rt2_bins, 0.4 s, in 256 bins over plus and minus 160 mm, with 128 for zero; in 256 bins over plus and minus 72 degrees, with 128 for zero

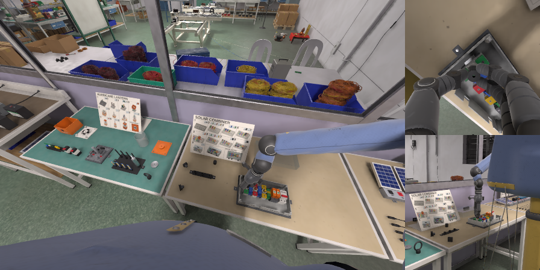R 480 -177 91, -1 0 -100, 71 -70 0, 14, tips 0 -19 176, 15 16 176, -15 18 178. Base. Camera 131 12 906, 62 16 -77, 24 -97 0

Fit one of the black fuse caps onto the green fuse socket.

0 130 128 127 128 128 57 254 128 128 128 128 128 128 128 128 128 128 128 128
